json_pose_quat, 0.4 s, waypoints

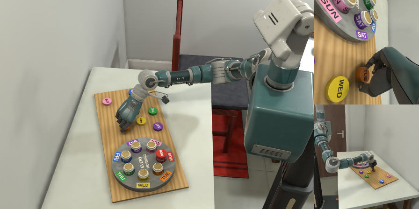R 566 -128 26, 37 -3 -93, 12 99 1, 22, tips 15 20 124, 15 72 125, 6 44 71, -10 40 63, -21 39 57. Base. Camera 185 805 1110, 18 -70 -69, -96 -26 1
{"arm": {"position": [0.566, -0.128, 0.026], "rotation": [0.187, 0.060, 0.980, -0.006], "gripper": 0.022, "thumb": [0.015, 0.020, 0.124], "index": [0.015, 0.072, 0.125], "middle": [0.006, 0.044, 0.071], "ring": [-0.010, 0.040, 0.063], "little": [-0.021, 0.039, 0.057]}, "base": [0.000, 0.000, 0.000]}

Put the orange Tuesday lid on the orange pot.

{"arm": {"position": [0.564, -0.127, 0.039], "rotation": [0.188, 0.058, 0.980, -0.007], "gripper": 0.007, "thumb": [0.016, 0.030, 0.123], "index": [0.016, 0.064, 0.124], "middle": [0.006, 0.044, 0.067], "ring": [-0.010, 0.040, 0.058], "little": [-0.021, 0.040, 0.054]}}
